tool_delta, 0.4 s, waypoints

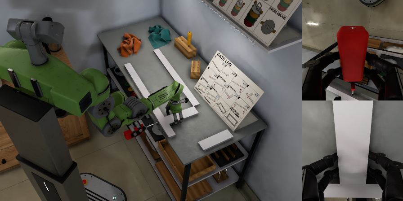R 129 1448 1209, 2 100 2, 44 1 -90, 52, tips 18 -33 145, 18 35 145, -18 34 145, -18 -34 145. L -100 1450 1108, 36 91 -20, -43 35 83, 34, tips 20 24 144, 18 -26 144, -18 -24 144, -18 26 145. Base. Camera 1463, -1 73 68, 100 1 0

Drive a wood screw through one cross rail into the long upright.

R487502508499498498485t501546475i500436458m500437458r500562459 L485497498499498501485t499454470i500559454m500557455r500440452 B500500500
